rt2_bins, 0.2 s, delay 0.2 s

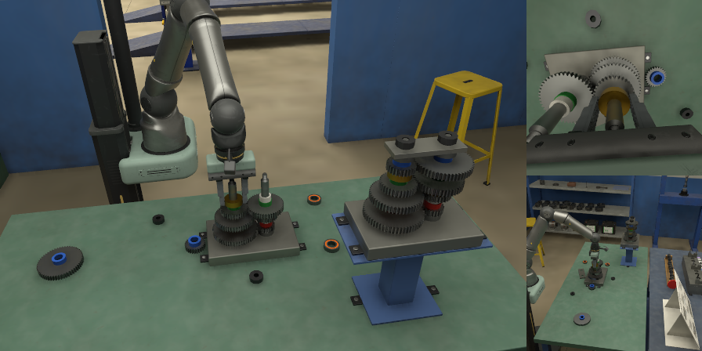R 225 -473 147, 0 0 -100, -100 1 0, 45. Base. Camera 170 -1362 797, 12 83 -55, 99 -16 -2

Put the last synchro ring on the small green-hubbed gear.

0 128 128 128 128 128 128 117 128 128 128
